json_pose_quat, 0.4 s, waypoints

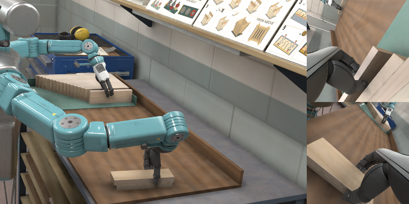R 478 -497 46, 0 0 -100, 13 99 0, 62, tips 15 8 124, 21 86 126, 4 85 125. L 599 255 63, 38 2 -92, -2 100 2, 13, tips 16 -30 124, 21 -58 125, 4 -58 125. Base. Camera -123 -1660 696, 42 85 -31, 90 -42 10
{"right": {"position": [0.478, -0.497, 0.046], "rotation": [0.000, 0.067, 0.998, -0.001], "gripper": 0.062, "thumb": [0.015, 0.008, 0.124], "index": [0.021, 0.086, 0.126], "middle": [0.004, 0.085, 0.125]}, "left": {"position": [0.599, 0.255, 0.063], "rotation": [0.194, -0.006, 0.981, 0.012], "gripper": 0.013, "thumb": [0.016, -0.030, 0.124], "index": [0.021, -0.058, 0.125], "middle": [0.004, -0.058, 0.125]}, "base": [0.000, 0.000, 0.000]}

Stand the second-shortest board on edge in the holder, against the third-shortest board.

{"right": {"position": [0.477, -0.497, 0.045], "gripper": 0.051, "thumb": [0.015, 0.012, 0.124], "index": [0.021, 0.080, 0.126], "middle": [0.004, 0.080, 0.125]}, "left": {"position": [0.600, 0.252, 0.069], "rotation": [0.190, -0.031, 0.971, 0.140], "gripper": 0.021, "thumb": [0.015, -0.025, 0.125], "index": [0.021, -0.064, 0.125], "middle": [0.004, -0.064, 0.125]}}
